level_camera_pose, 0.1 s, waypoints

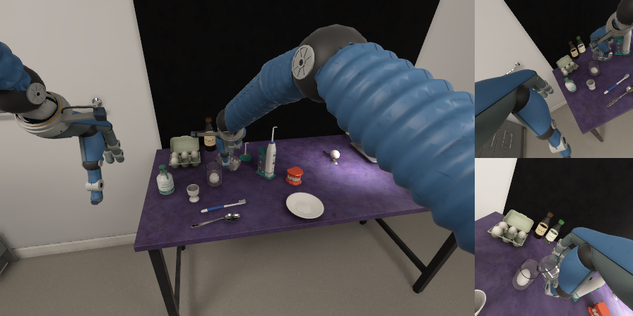R -44 544 870, 1 99 17, 3 -17 99, 62, tips 27 30 198, 42 119 199, 11 116 199, -19 69 90. L -361 385 526, 0 100 0, 17 0 -99, 154, tips 27 17 196, 37 -167 198, 7 -168 200, -22 -169 194. Camera 690, 0 53 84, 100 0 0
R489636467501599517503483599062t500500500i500500500m500500500r500500500 L410596382500600500517500401154t500500500i500500500m500500500r500500500

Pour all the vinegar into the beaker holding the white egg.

R489635468508598518496483598048t501517497i499491499m500492498 L410596381
